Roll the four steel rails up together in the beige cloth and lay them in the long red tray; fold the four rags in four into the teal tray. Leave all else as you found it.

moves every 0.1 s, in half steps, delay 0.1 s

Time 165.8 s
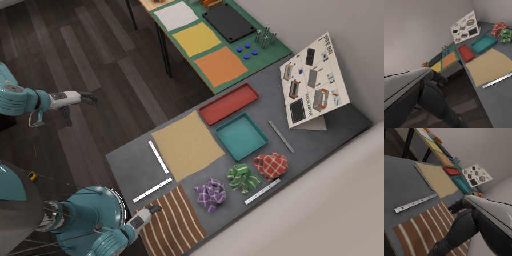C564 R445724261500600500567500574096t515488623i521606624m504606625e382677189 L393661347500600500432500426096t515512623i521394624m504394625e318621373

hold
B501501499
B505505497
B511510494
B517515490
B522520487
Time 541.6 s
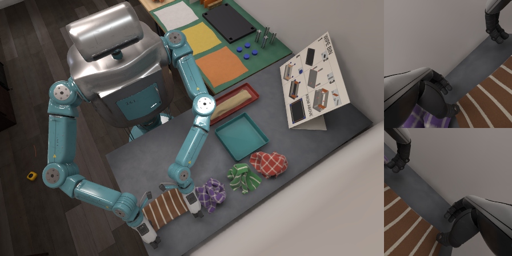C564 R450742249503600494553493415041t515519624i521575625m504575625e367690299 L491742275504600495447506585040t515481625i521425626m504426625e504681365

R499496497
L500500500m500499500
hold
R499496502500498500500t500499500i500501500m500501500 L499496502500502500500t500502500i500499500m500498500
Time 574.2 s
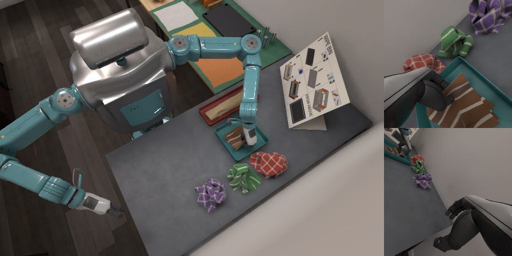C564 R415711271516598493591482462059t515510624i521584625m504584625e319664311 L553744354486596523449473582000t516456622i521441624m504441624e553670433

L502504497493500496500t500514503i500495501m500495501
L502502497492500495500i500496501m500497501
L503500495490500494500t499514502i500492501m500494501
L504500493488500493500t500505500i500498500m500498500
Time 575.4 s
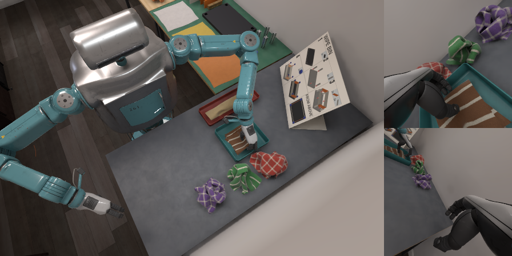C564 R415711271516598493591482462059t515510624i521584625m504584625e319664311 L556741350498600502447497585037t515479624i521427625m504427625e552670439

L500464500497500498500t500504500i500496500m500496500
L498458499497500498500t500502500i500498500m500498500
L497452498t500503500i500497500m500497500
L498452499
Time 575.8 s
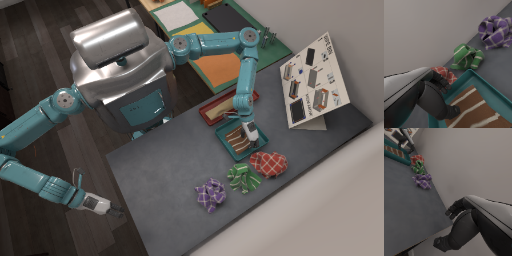C564 R415711271516598493591482462059t515510624i521584625m504584625e319664311 L555733350500600499447500585043t515482624i521424625m504424625e552668442

L500470500
hold
L500500500
hold
R500500500503500499500 L493498496
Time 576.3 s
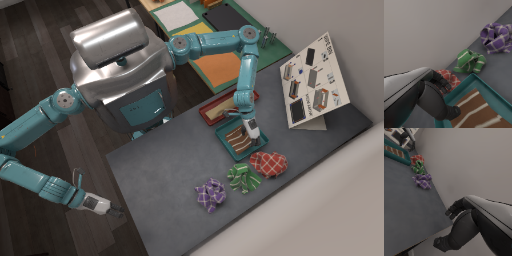C564 R415711271516598493591482462059t515510624i521584625m504584625e319664311 L555729350500600500447500585046t515483624i521423625m504423625e552667442

R506498499512504496500 L469494478500510500500e506498480
R512498496521506492500t500501500i500499500 L444488458500522500500e509498459
R515498495527508491500m500499500 L430482449500526500500
R514496497527508491500m501500500 L427482447500526500500
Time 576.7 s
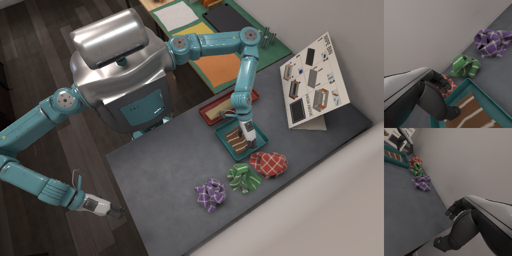C564 R417711271520598504589484457059t515510624i521584625m504584625e321666309 L547727344500600500456500590046t515483624i521423625m504423625e553667435

R514496497527508491500t500505500i500497500m500498500 L429484448500528500500
R515498498528508489500t500502500i500498500m500498500 L429486448500528500500
R515500498528508489500t500504500i500497500 L430490447500528500500
R517500496526508488500t501500500i500499500m500498500 L432494443500528500500e499498431
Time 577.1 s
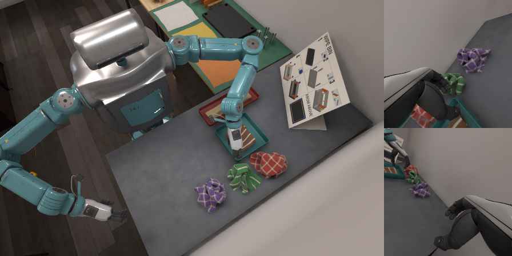C564 R421710271528593522585487449054t515513624i521581625m504582625e324668306 L532724333500600500475500597046t515483624i521423625m504423625e554668422

R517500496526508488500t500499500m500499500 L434500440499528502500
R517500496527508486500t500499500 L435506438499528502500
R517500496527510486500m500499500 L435508438500528500500
R518498494527510486500m500499500 L435508438500528500500
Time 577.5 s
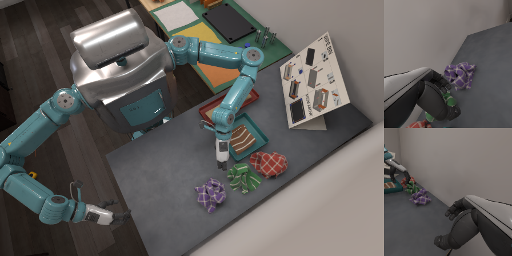C564 R425709271538584538581490442053t515513624i521581625m504581625e326671305 L517724320500600500496500600046t515483624i521423625m504423625e552669406

R518500497527508486500t500504500i500497500m500498500 L437508439500528500500
R518502497525508487500t500502500i500499500 L439510439499526502500e473504429
R518500497525510487500t500504500i500497500 L448516444499522502500e473504438
R515502498525510487500t500499500i500501500 L458522450498516499500
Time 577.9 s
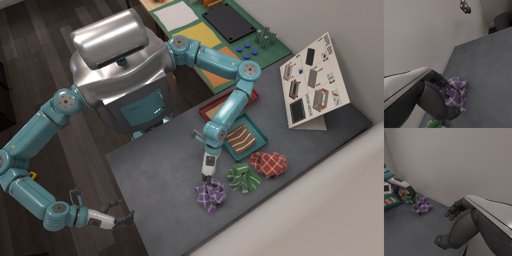C564 R429709270549571551576495435049t515515624i521579625m504579625e329674303 L504726307500600500516500599046t515483624i521423625m504423625e546671390

R515502498523508486500t500499500 L471532456498510499500
R515504498520506487500i500501500 L481538462
R515502498517506487500 L490540468
R513502499515508488500 L493540474
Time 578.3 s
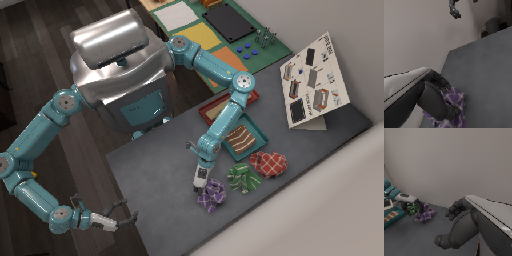C564 R433709270558557558572499430050t515514624i521579625m504579625e331678302 L498733298500600500522500597046t515483624i521423625m504423625e541675382

R509502501513506491500 L496538481
R506502501510504492500 L497536489
R505502503507504493500 L499536494
R503502502506504494500 L499536497
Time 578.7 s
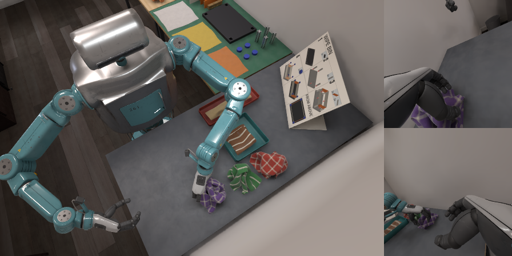C564 R435709270564547560569500427050t515514624i521579625m504579625e331680303 L497741294500600500522500597046t515483624i521423625m504423625e538680380

R502500501506504494500 L500534500
R502502501506502494500 L500530500
L500520500
hold
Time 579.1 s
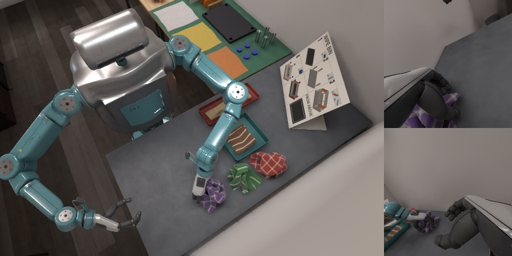C564 R435709271567542561567500426050t515514624i521579625m504579625e331681303 L497748294500600500522500598046t515483624i521423625m504423625e536683379

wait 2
Lt500498500i500501500m500501500
Lt501493499i500504499m501502499
Lt500495500i500505500m500505500
L500502500t501493499m500503499
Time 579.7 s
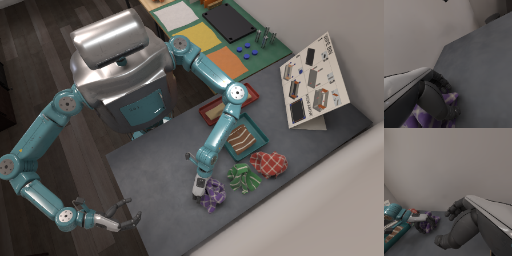C564 R435709271567542561567500426050t515514624i521579625m504579625e331681303 L497748294500600500522500598041t515480624i521425625m504424625e536683379

Lt500501500i500500501m500501500
Lt500498500i500502500m500501500
Lt500493499i500506499m500503500
Lt501483497i500512497m500506499
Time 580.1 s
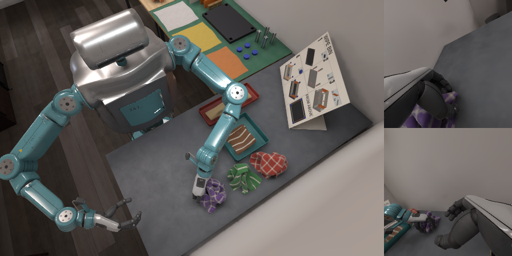C564 R435709271567542561567500426050t515514624i521579625m504579625e331681303 L497749294500600500522500598033t515476624i521429625m504427625e536683379

Lt502476494i500516496m500509498
L502502501t502480494i499514496m500509498
Lt501486495i499510497m500508498
Li500507498m500506499
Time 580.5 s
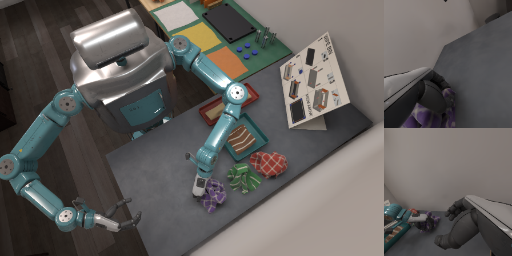C564 R435709271567542561567500426050t515514624i521579625m504579625e331681303 L497749294500600500522500598002t516456619i520442622m504437623e536683380

Lt501492497m500505499
Lt501491497i500509498
L500502500t501490497i499510498m500504500
Lt501489496i499511497
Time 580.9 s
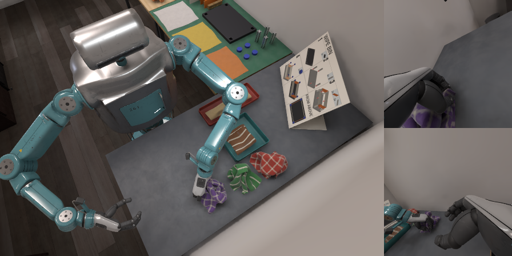C564 R435709271567542561567500426050t515514624i521579625m504579625e331681303 L497749294500600500522500598000t516456620i521443623m504442622e536683380

L499502502t501488495i499511496m501504500
Lt502487495i500512496m501504500
Lt502486494i500513495m500504499
Lm500504499
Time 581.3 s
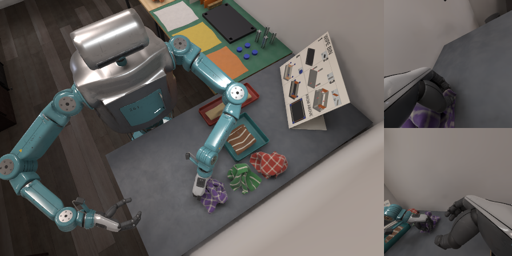C564 R435709271567542561567500426050t515514624i521579625m504579625e331681303 L497749294500600500522500598000t516456621i522443624m505445623e536684380

L500502500t501484494i498514495m500504499
hold
Lt502484493m500504498
Lt502483493i499516494m500506498
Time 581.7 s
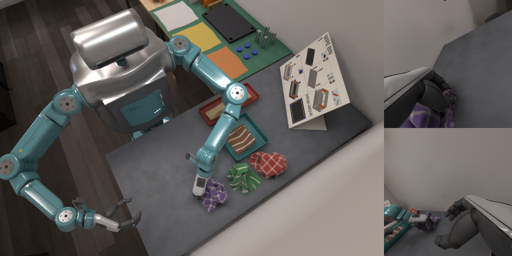C564 R435709271567542561567500426050t515514624i521579625m504579625e331681303 L497750294500600500522500598000t515456622i520444625m504446624e536684380

Lt503483492
hold
Lt503482491i500517493
hold
Lm501506497
hold
L500498500
L500488500e504486498
L500478500
L500474500
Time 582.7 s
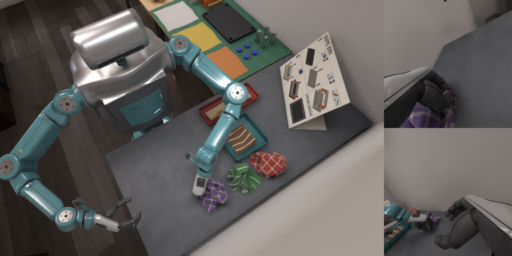C564 R435709271567542561567500426050t515514624i521579625m504579625e331681303 L497748294500600500522500598000t515457622i520444625m505446624e537682380

L502474501
L500470500502500501500
L500464500501500503500
L498454499501498506500
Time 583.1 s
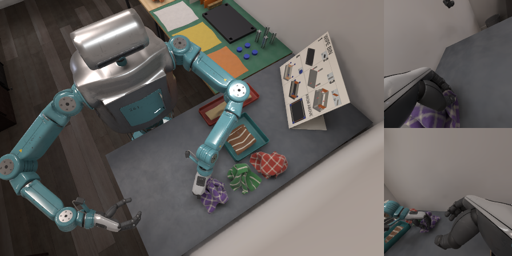C564 R435709271567542561567500426050t515514624i521579625m504579625e331681303 L497743294500600500522500598000t515457622i520444625m505446624e538679380

L498446499502496508500
L497438498502494508500
L498436499502494508500
L498432499502494508500e508466503
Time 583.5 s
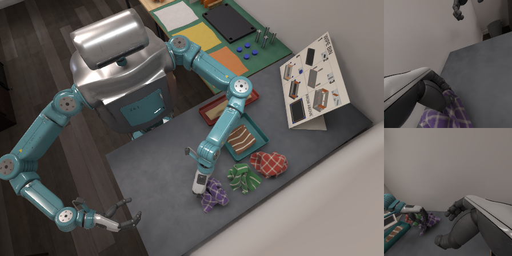C564 R435709271567542561567500426050t515514624i521579625m504579625e331681303 L496730294494600501519500598000t515457622i520444625m505446624e540673380

L497434501503494511500e506464501
L497432501503494511500
L497430501501494510500
L497428501503494511500
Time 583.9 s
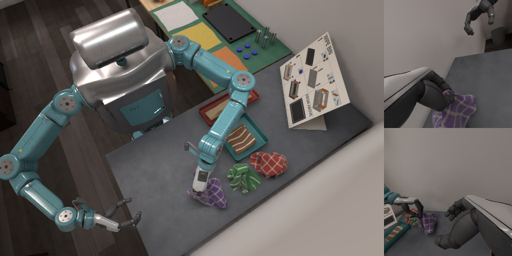C564 R435709271567542561567500426050t515514624i521579625m504579625e331681303 L496715294487599502515500599000t515457622i520444625m505446624e541666381

L499426502501494513500
L500424504501494513500
L499424506501494513500
L500424504501496513500e502468504
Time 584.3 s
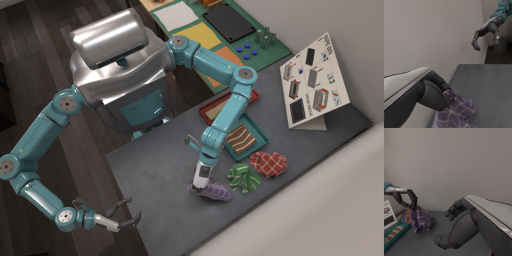C564 R435709271567542561567500426050t515514624i521579625m504579625e331681303 L495701295479598502511500599000t515457622i520444625m505446624e542662382

L500424504500496514500e502468504
L500424504500494514500e501470503
L500430504501494513500e499474502
L499454502
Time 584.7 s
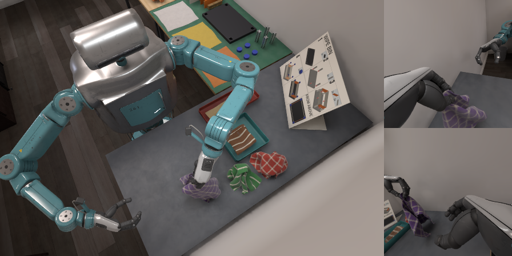C564 R435709271567542561567500426050t515514624i521579625m504579625e331681303 L494683296468595502506500600000t515457622i520444625m505446624e542654383

L500484500501500503500
hold
L500502500
hold
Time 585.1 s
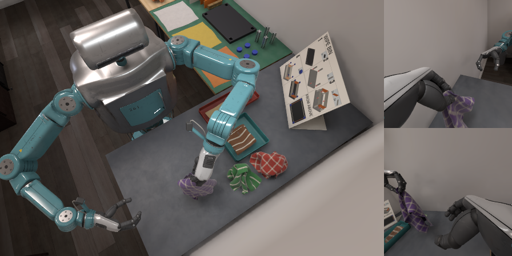C564 R435709271567542561567500426050t515514624i521579625m504579625e331681303 L494679296466594502506500600000t515457622i520444625m505446624e542654383

hold
L500500500
hold
hold
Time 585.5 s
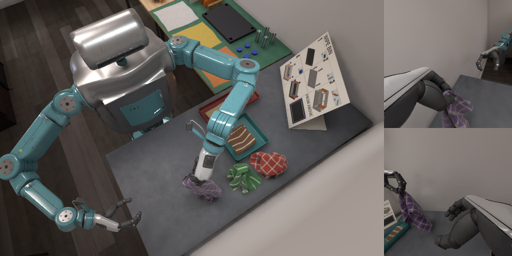C564 R435709271567542561567500426050t515514624i521579625m504579625e331681303 L494679296466594502506500600000t515457622i520444625m505446624e542654383

hold
hold
hold
hold
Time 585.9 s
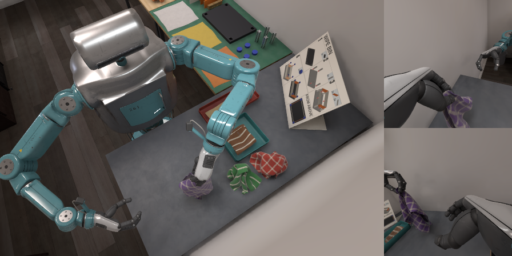C564 R435709271567542561567500426050t515514624i521579625m504579625e331681303 L494679296466594502506500600000t515457622i520444625m505446624e542654383

hold
hold
hold
hold
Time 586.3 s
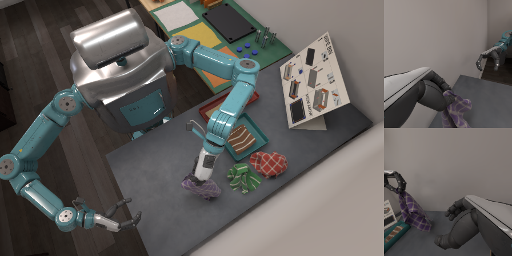C564 R435709271567542561567500426050t515514624i521579625m504579625e331681303 L494679296466594502506500600000t515457622i520444625m505446624e542654383

hold
hold
hold
hold
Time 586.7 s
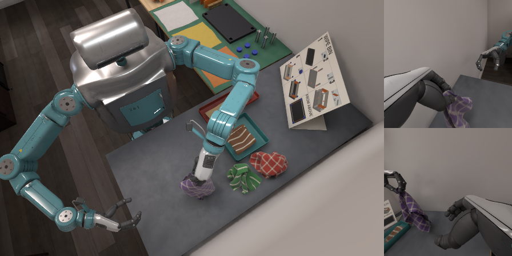C564 R435709271567542561567500426050t515514624i521579625m504579625e331681303 L494679296466594502506500600000t515457622i520444625m505446624e542654383

hold
hold
hold
hold
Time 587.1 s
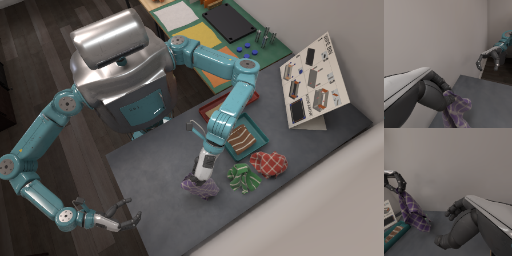C564 R435709271567542561567500426050t515514624i521579625m504579625e331681303 L494679296466594502506500600000t515457622i520444625m505446624e542654383

hold
hold
hold
hold
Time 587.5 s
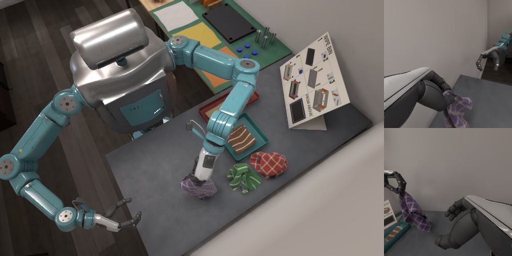C564 R435709271567542561567500426050t515514624i521579625m504579625e331681303 L494679296466594502506500600000t515457622i520444625m505446624e542654383

hold
hold
hold
hold
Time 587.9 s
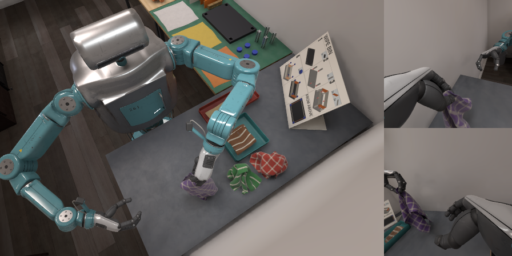C564 R435709271567542561567500426050t515514624i521579625m504579625e331681303 L494679296466594502506500600000t515457622i520444625m505446624e542654383

hold
hold
hold
hold
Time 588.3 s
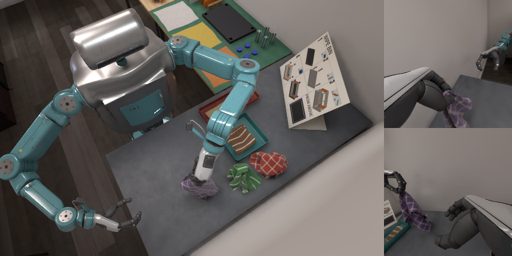C564 R435709271567542561567500426050t515514624i521579625m504579625e331681303 L494679296466594502506500600000t515457622i520444625m505446624e542654383

hold
hold
hold
hold
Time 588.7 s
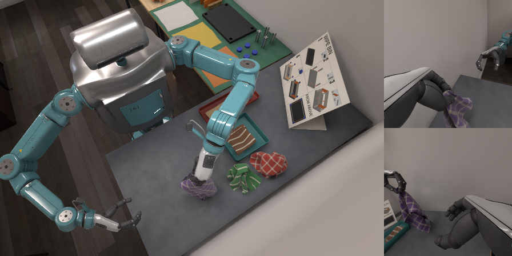C564 R435709271567542561567500426050t515514624i521579625m504579625e331681303 L494679296466594502506500600000t515457622i520444625m505446624e542654383

hold
hold
hold
hold
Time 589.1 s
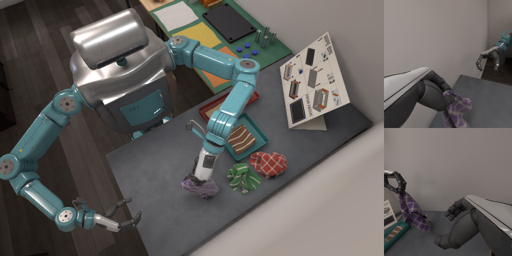C564 R435709271567542561567500426050t515514624i521579625m504579625e331681303 L494679296466594502506500600000t515457622i520444625m505446624e542654383

hold
hold
hold
hold
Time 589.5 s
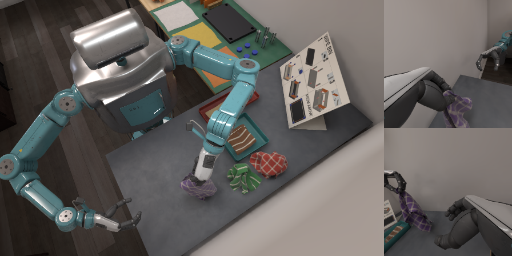C564 R435709271567542561567500426050t515514624i521579625m504579625e331681303 L494679296466594502506500600000t515457622i520444625m505446624e542654383

hold
hold
hold
hold
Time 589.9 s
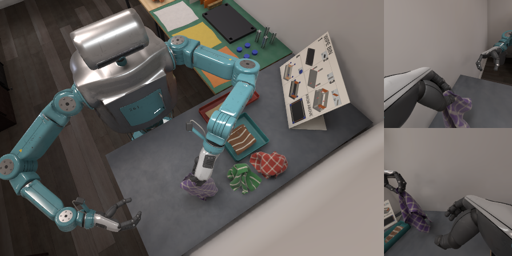C564 R435709271567542561567500426050t515514624i521579625m504579625e331681303 L494679296466594502506500600000t515457622i520444625m505446624e542654383

hold
hold
hold
hold
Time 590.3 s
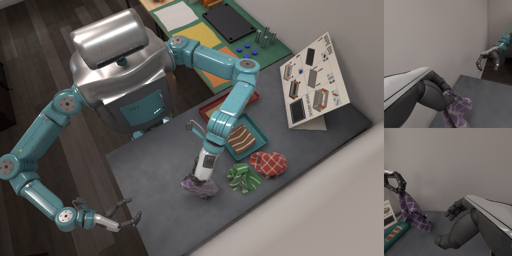C564 R435709271567542561567500426050t515514624i521579625m504579625e331681303 L494679296466594502506500600000t515457622i520444625m505446624e542654383

hold
hold
hold
hold
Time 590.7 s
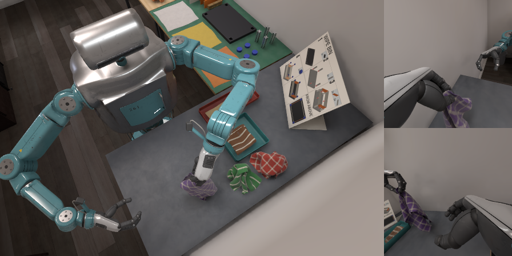C564 R435709271567542561567500426050t515514624i521579625m504579625e331681303 L494679296466594502506500600000t515457622i520444625m505446624e542654383

hold
hold
hold
hold
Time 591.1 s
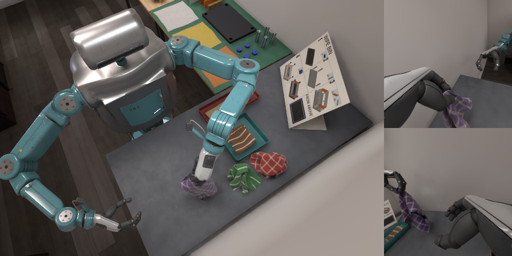C564 R435709271567542561567500426050t515514624i521579625m504579625e331681303 L494679296466594502506500600000t515457622i520444625m505446624e542654383

hold
hold
hold
hold
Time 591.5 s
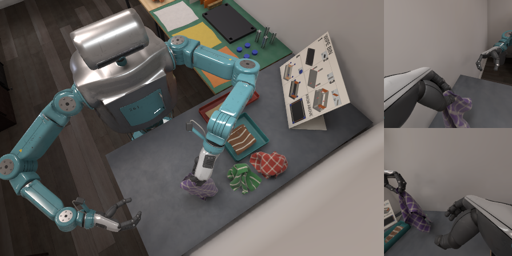C564 R435709271567542561567500426050t515514624i521579625m504579625e331681303 L494679296466594502506500600000t515457622i520444625m505446624e542654383

hold
hold
hold
hold
